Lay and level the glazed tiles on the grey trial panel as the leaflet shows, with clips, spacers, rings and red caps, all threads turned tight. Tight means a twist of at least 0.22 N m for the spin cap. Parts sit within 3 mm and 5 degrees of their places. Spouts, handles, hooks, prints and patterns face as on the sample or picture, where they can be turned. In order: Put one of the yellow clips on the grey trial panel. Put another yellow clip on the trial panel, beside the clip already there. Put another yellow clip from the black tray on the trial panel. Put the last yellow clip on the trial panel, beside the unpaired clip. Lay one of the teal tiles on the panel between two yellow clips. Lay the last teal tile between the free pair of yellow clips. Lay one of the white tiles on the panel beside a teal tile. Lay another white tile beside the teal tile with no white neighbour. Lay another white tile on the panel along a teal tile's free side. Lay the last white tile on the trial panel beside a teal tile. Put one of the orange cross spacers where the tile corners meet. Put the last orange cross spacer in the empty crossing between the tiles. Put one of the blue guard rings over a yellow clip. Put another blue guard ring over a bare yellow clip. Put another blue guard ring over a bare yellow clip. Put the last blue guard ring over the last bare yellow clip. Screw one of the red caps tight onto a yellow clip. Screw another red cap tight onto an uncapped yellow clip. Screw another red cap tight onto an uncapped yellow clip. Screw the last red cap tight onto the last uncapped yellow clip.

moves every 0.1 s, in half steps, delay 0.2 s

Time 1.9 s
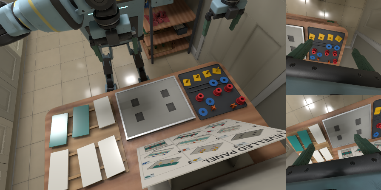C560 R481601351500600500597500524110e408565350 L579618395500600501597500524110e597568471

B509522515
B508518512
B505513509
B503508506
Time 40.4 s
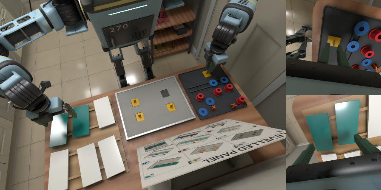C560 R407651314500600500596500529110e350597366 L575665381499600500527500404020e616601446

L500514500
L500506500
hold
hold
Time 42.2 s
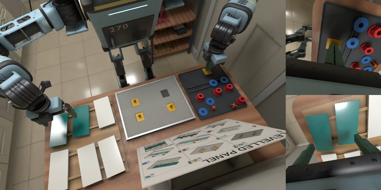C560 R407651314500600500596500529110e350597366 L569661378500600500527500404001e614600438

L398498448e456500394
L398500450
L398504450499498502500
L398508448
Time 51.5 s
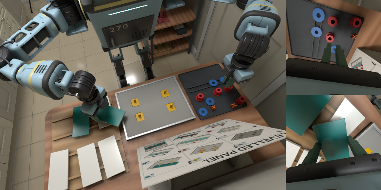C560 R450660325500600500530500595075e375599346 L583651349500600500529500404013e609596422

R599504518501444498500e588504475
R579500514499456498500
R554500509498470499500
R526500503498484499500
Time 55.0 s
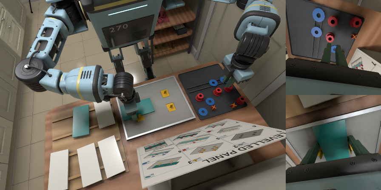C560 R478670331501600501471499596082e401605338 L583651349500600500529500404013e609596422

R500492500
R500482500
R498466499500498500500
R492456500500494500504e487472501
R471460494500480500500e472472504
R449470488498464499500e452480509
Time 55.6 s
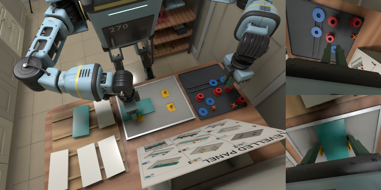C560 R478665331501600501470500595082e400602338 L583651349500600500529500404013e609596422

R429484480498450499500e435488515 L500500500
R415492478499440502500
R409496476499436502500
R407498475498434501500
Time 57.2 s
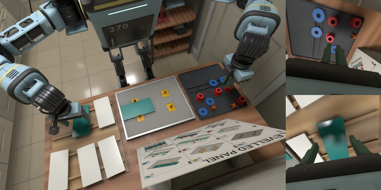C560 R420662315501600500402501482086e356599359 L583651349500600500529500404013e609596422

R500506500
R499514502
R499528502499498502500
R500536500
R500530500
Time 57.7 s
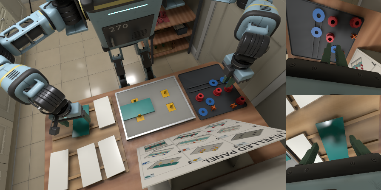C560 R420664315500600500402500482086e357600359 L583651349500600500529500404013e609596422

R500516500
R500506500
hold
hold
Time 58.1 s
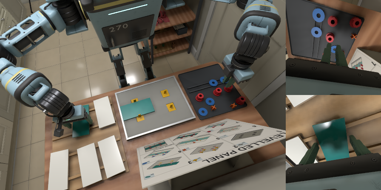C560 R420670315500600500402500481086e357602359 L583651349500600500529500404013e609596422

R500500500500500500460
R500500500500500500460
R500500500500500500460
R500500500500500500490
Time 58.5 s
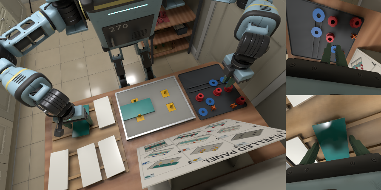C560 R420670315500600500402500481075e357602359 L583651349500600500529500404013e609596422

R500500500500500500490
R500500500500500500490
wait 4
R500494500
R500484500
R504470501500502500500
R513462504500506500500
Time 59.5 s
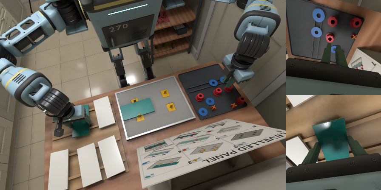C560 R420668315500600500402500481075e357601359 L583651349500600500529500404013e609596422

R537464511500516500500
R562472518501526498500e531486473
R585484524502536501500e549488460
R602492527502544501500e566494452
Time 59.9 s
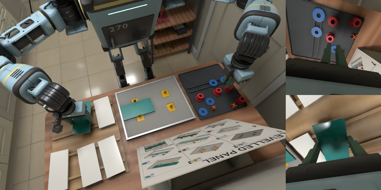C560 R427661317500600500400500493075e360599356 L583651349500600500529500404013e609596422

R610494530500548500500e576498451
R610496530500548500500e582500455
R610498532502548499500e587502458
R610496532501548498500e592500464
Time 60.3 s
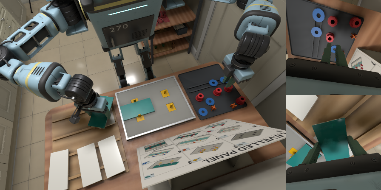C560 R447660323499600499402499522075e372598348 L583651349500600500529500404013e609596422

R610498532500548500500e594500469
R610498532500548500500e603502474
R610502532502548501500e606504480
R608502529500548500500e605504489
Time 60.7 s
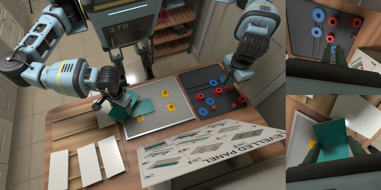C560 R473660330499600500419499558075e397599339 L583651349500600500529500404013e609596422

R610504530500550500500e605506497
R610506530501548498500e607506504
R606504528501546498500
R600504529498544499500
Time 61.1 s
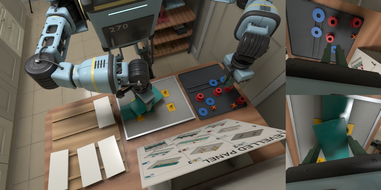C560 R497661337498600500445499583075e421600338 L583651349500600500529500404013e609596422

R579502523498536499500
R556500516500526500500
R529500506
R510500503501504498500
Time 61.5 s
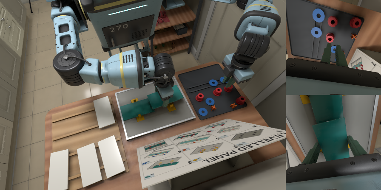C560 R514662342498600500469499595075e438601341 L583651349500600500529500404013e609596422

hold
R498498499
hold
hold
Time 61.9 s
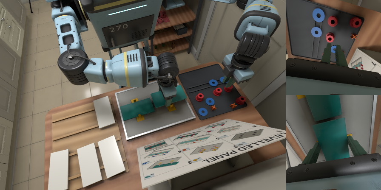C560 R516662342498600500471499596075e439602341 L583651349500600500528500404013e609596422

R499500498
R499502498
R499506498
R500508500499500502500
R500508500
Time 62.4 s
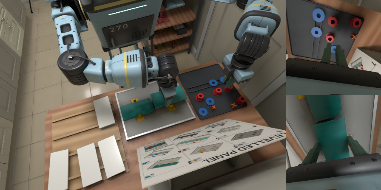C560 R515662341498600500471499596075e439602341 L583651349500600500529500404013e609596422

hold
R500502500
hold
hold
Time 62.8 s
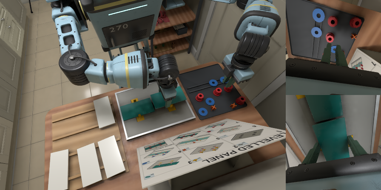C560 R515664341497600500471499596075e440603342 L583651349500600500529500404013e609596422

hold
R500506500
R500514500
R500522500
R500526500
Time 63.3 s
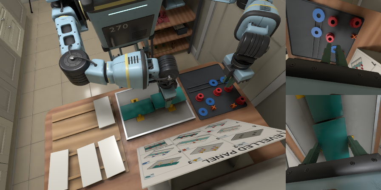C560 R515665341497600500471499596075e440603342 L583651349500600500529500404013e609596422

R500520500e500504500
R500510500
R504502501
R504502501
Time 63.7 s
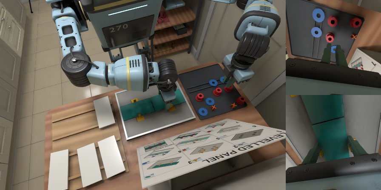C560 R515669341497600500471499596075e440605342 L583651349500600500528500404013e609596422

R504502501
hold
hold
hold
R500500500500500500510
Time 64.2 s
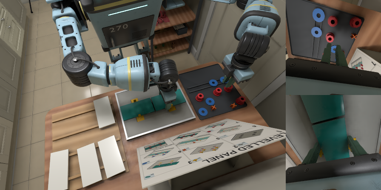C560 R516670342497600500471499596075e440605342 L583651349500600500529500404013e609596422

R500500500500500500507
hold
hold
hold
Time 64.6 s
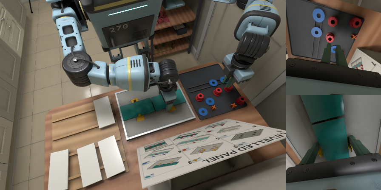C560 R516670342497600500471499596082e440605342 L583651349500600500529500404013e609596422

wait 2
R500492500
R500480500
R496464501500502500500
R485454500500508500504
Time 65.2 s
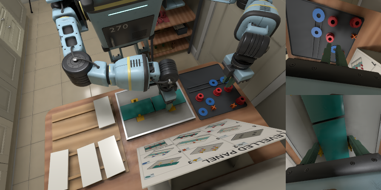C560 R516668342497600500471499596082e440604342 L583651349500600500529500404013e609596422

R459460497499526498500
R431472495499542498500
R407486492500556500500e407486482
R392492492500564500500e392488485
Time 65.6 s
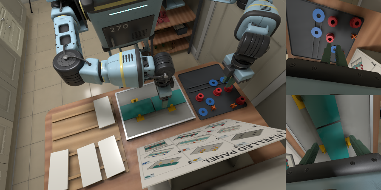C560 R508660341498600499488501599086e431601339 L583651349500600500529500404013e609596422

R388496491501566498500e386494492
R388500491502568499500e385500500
R388500491502568499500e387500509
R388504493500568500500e391502517
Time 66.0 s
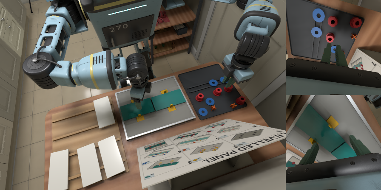C560 R484659339499600499536501593086e407599337 L583651349500600500529500404013e609596422

R388508491500568500500e391504525
R388510491500568500500e393504534
R393512490502566499500e397504541
R400510492502560499500
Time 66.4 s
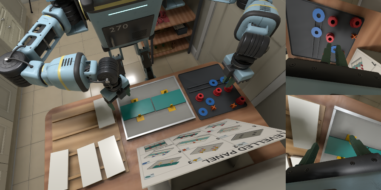C560 R463660337500600499573501569086e389599341 L583651349500600500529500404013e609596422

R424508495500544500500
R454504495499528502500
R478502496500514500500
hold
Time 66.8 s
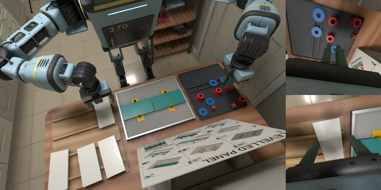C560 R443662336500600499594500534086e368600350 L583651349500600500529500404013e609596422

hold
R502500501
hold
R500506500
R501514498501498502500
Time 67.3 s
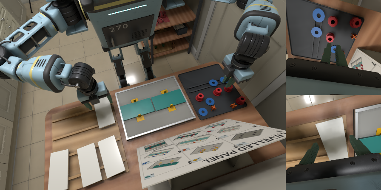C560 R443662336501600499595500532086e367601351 L583651349500600500529500404013e609596422

R501528498
R501536498
R499530498
R499516498
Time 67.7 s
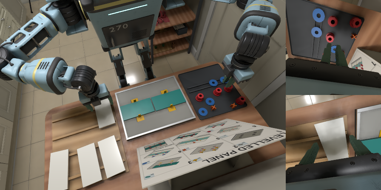C560 R443667335499600500594501533086e368603350 L583651349500600500529500404013e609596422

R500506500
hold
hold
R500500500500500500460
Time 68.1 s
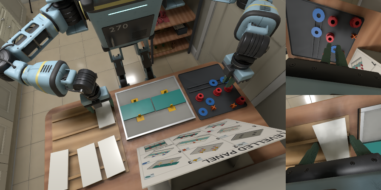C560 R443669335499600500594501533086e368604351 L583651349500600500529500404013e609596422

R500500500500500500460
R500500500500500500460
R500500500500500500490
R500500500500500500490
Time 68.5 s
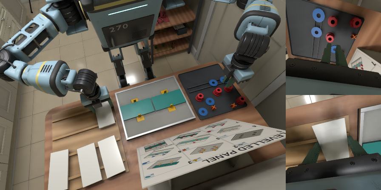C560 R443669335499600500594501533075e368604351 L583651349500600500529500404013e609596422

R500500500500500500490
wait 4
R500494500
R500484500
R504470499500496500500
R509462496500490500500
R522464488500478500500e523478486
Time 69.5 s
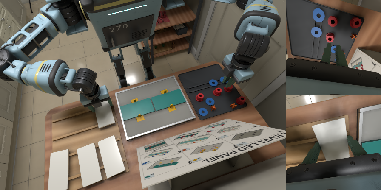C560 R443666335499600500594500534075e368603350 L583651349500600500529500404013e609596422

R537470479500462500500
R553480469500446500500
R562490464502436501500
R569494462502432501500
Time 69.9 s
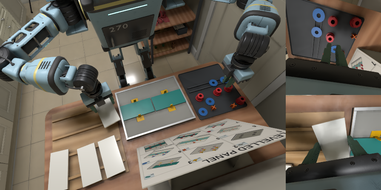C560 R449660332499600501585500553075e372600348 L583651349500600500529500404013e609596422

R569494462502430501500
R567496461500430500500e571494477
R567498461501430498500e572494481
R567500461502430499500e575500484
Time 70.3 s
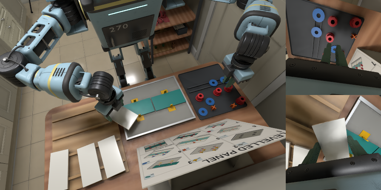C560 R463659324498600503548498588075e387600341 L583651349500600500529500404013e609596422

R567504463502432499500e576504489
R562508466502436499500e573506492
R555508468501442498500e566506496
R540518478501456498500e548512499
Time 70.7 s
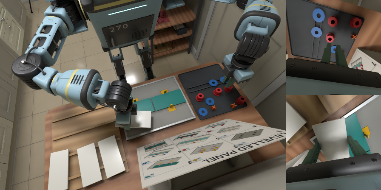C560 R479660315497600505493495600075e408600337 L583651349500600500529500404013e609596422

R525524484501474498500e531514501
R510526493501488498500e515514500
R502520499e502510501
R500508500
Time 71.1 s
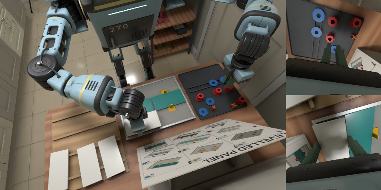C560 R485665311497600506471494596075e416603337 L583651349500600500528500404013e609596422

hold
hold
R500500500
hold
R499502504
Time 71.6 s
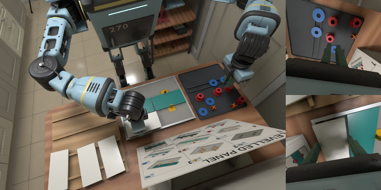C560 R485667311497600505471494596075e415603337 L583651349500600500529500404013e609596422

R498502506502500501500
R496506505
R498508506502500501500
R499510504
R499508502
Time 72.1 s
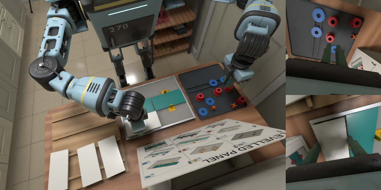C560 R485668312497600506471493595075e415604337 L583651349500600500529500404013e609596422

R497504497
R495500494
hold
hold
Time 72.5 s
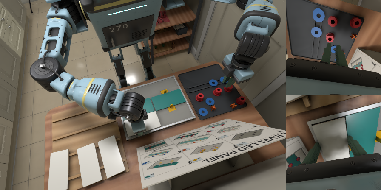C560 R485669312497600506471493595075e415605337 L583651349500600500529500404013e609596422

hold
R498500499500500500510
R498500499500500500507
hold
hold
